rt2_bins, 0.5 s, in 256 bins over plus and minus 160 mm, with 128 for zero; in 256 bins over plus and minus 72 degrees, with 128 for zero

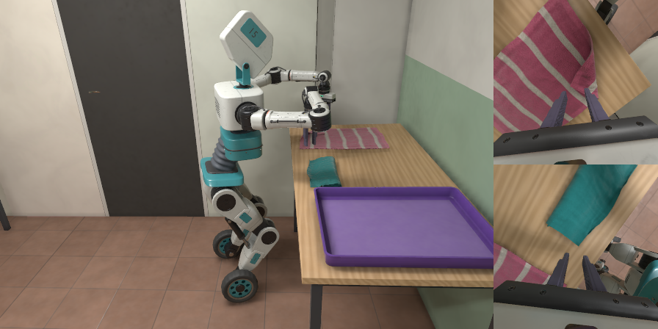R 372 -131 96, 0 0 -100, -99 -13 0, 34. L 571 185 92, 0 -1 -100, -63 77 -1, 44. Base. Camera -262 -1773 813, 16 89 -43, 98 -20 -5

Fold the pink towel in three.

0 128 128 128 128 128 127 187 128 127 128 128 128 128 168 129 128 128
